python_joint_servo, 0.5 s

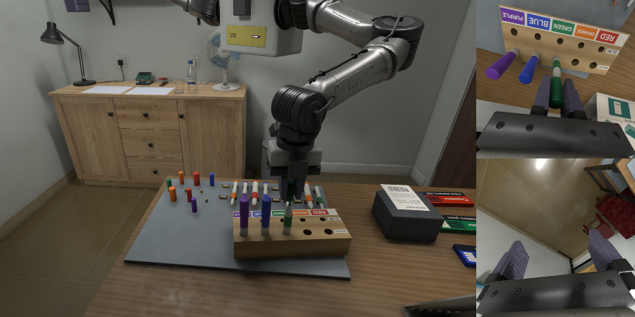R joints 119 46 -106 85 109 -97 37, 565 -312 1305, 0 0 -100, 0 100 0, 94. L joints 61 67 -76 78 82 -75 59, 510 537 962, 0 0 -100, -74 67 0, 19. Torso joints 443. Camera 911 791 1279, -62 -63 -47, -71 70 0
right.servo_j([2.077, 0.804, -1.857, 1.481, 1.906, -1.688, 0.647])
right.gripper.move(0.094)
left.servo_j([1.062, 1.167, -1.325, 1.365, 1.429, -1.310, 1.022])
left.gripper.move(0.019)
torso.move(0.443)

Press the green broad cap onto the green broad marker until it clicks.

left.servo_j([1.048, 1.160, -1.326, 1.345, 1.424, -1.293, 1.011])
left.gripper.move(0.009)
